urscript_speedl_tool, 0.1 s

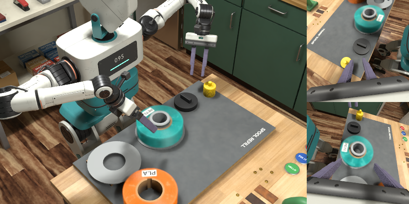R -66 1064 1051, 45 86 24, 66 -13 -74, 128. L 167 1086 1358, -10 88 -46, -97 0 23, 36. Base. Camera 1203, -1 68 73, 100 2 0

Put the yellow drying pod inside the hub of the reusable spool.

speedl(in_tool([0.000, 0.000, 0.000, 0.00, 0.00, 0.00]), a=5) # right
rq_move(0) # right
speedl(in_tool([0.014, -0.095, 0.008, -0.13, 0.00, 0.22]), a=5) # left
rq_move(184) # left
set_base([0.000, 0.000, 0.00])
